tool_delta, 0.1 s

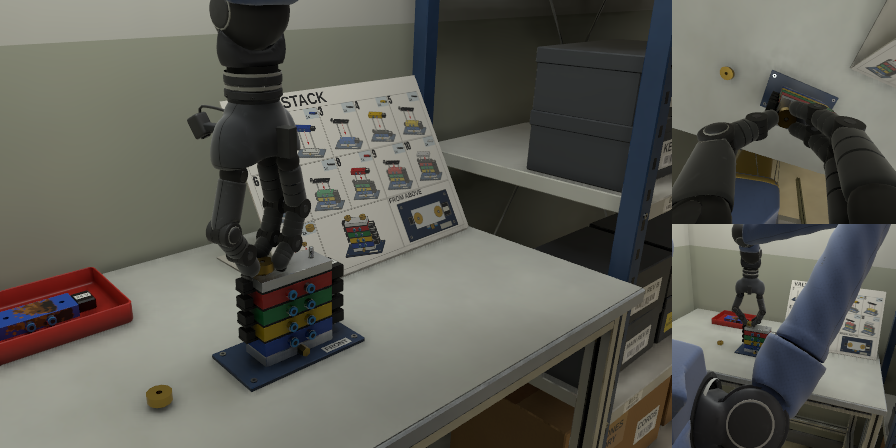R -86 288 650, -1 100 0, 53 0 85, 13, tips 0 -18 175, 15 16 177, -15 17 177. Base. Camera 427, 0 36 93, 100 0 0

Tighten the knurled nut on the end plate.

R501500499500500549487t500530484i500476489m500475489 B500500500
